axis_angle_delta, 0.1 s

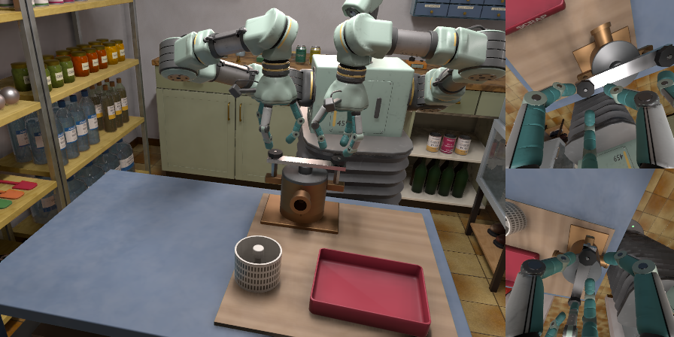R 381 -248 1085, 1 4 -100, -92 40 1, 48, tips 0 -32 147, 28 16 146, -28 16 146. L 402 -104 1084, 0 -4 -100, -2 -100 4, 49, tips 0 33 147, 28 -16 146, -28 -16 146. Base. Camera 1276 -262 1446, -90 -4 -44, -5 100 3

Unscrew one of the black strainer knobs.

right position: 0.1 0.0 -0.2; gripper: 4.9; thumb: 0.0 0.0 0.0; index: 0.0 0.0 0.0; middle: 0.0 0.0 0.0
left position: 0.0 0.0 -0.2; gripper: 4.9; thumb: 0.0 0.0 0.0; index: 0.0 0.0 0.0; middle: 0.0 0.0 0.0
base: 0.0 0.0 0.0
